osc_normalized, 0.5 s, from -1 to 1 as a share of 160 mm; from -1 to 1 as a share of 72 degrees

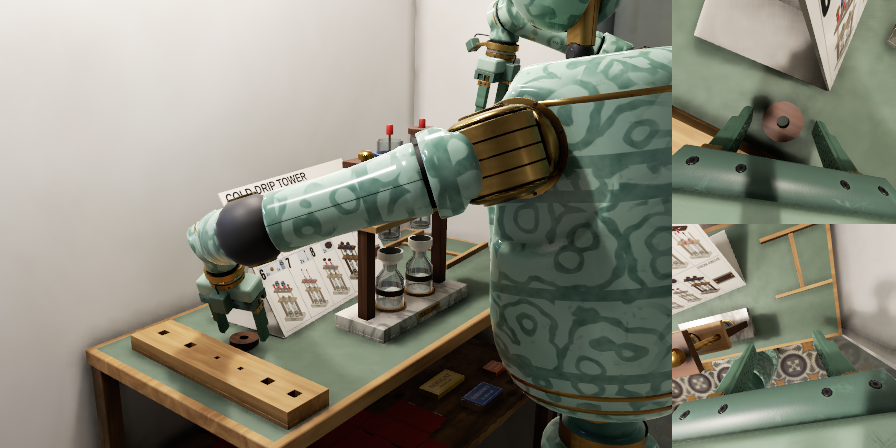R 443 -423 379, 18 0 -98, -1 -100 0, 71. L 592 193 35, 10 -33 -94, -96 -26 -1, 76. Base. Camera -297 960 564, 63 -73 -27, -76 -65 -2

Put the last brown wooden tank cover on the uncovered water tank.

[0.000, 0.000, 0.000, 0.000, 0.000, 0.000, -0.29, 0.002, 0.001, -0.080, 0.000, 0.000, 0.000, -0.39, 0.000, 0.000, 0.000]
